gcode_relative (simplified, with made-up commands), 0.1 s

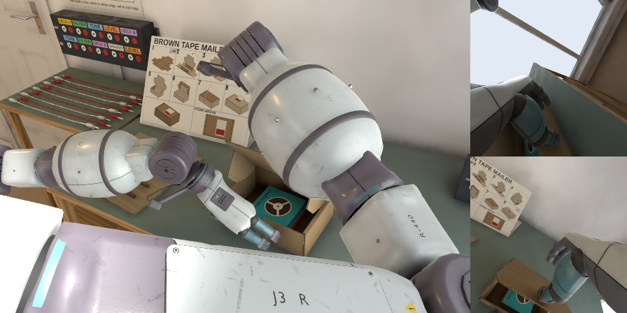R 670 -171 249, 1 0 -100, 100 -1 1, 64, tips 21 17 154, 30 101 155, 6 101 154. L 571 -161 48, 50 -12 -86, 22 98 -1, 65, tips 22 -15 154, 30 -100 154, 6 -100 154. Base. Camera 56 -500 710, 66 47 -59, 54 -84 -6

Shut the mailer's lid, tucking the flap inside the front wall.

T1 G91 G1 X-5.0 Y0.2 Z-2.0 A0.2 B-0.8 C0.0 S66.1
T1 M100 (thumb) 0.2 -0.9 -0.2
T2 G91 G1 X0.0 Y0.0 Z0.0 A0.0 B0.0 C0.0 S65.1
